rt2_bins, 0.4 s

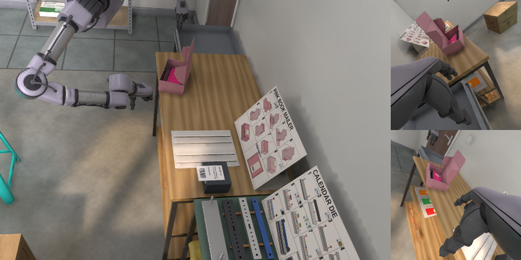R 263 -225 1002, 8 12 -99, 53 84 14, 65, tips 15 -8 124, 25 100 126, 5 43 74, -11 40 66, -27 38 59. L 249 624 927, 0 0 -100, -34 94 0, 89, tips 15 5 124, 25 -99 126, 5 -99 126, -11 -40 66, -27 -37 60. Base. Camera 561 -1283 2039, -2 68 -73, 97 18 14

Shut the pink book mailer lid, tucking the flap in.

0 128 128 128 128 128 128 84 128 128 128 128 128 128 128 128 128 128 128 128 128 128 128 128 128 128 128 128 128 17 128 128 128 128 128 128 128 128 128 128 128 128 128 128 128 110 221 111
